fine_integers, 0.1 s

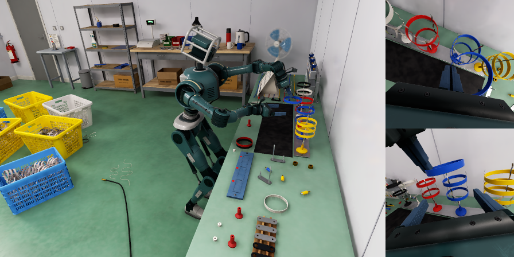R 564 18 210, 85 52 -8, 52 -85 0, 110. L 607 101 280, 47 15 -87, 29 -96 -1, 3. Base. Camera 769 -1508 887, -42 77 -47, 89 45 -6
56448,1827,21017,-20006,-5633,-18416,11000,60671,10138,27999,-29270,-4358,-7631,279,0,0,0

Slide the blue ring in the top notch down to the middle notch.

56837,1906,20948,-20010,-5622,-18415,11000,61203,10311,27935,-29268,-4352,-7624,0,2,-25,-7
